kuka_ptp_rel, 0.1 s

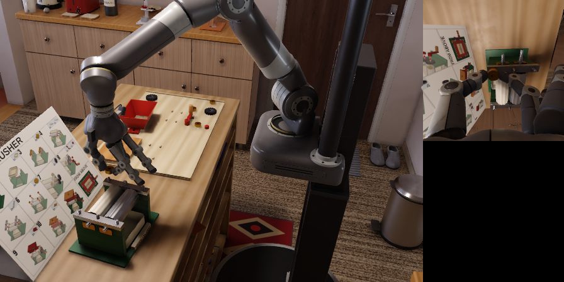R joints -29 31 11 89 -26 70 -149, 536 352 168, 0 -1 -100, -99 15 0, 21, tips 0 -23 175, 30 123 158, 0 20 178, -30 121 160. Torso joints 798. Base. Camera 37 1229 877, 19 -82 -53, -97 -25 4

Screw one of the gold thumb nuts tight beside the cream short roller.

PTP_REL {A1 -0.07, A2 0.05, A3 0.01, A4 -0.03, A5 -0.01, A6 -0.04, A7 0.09}
GRIP(5.8)
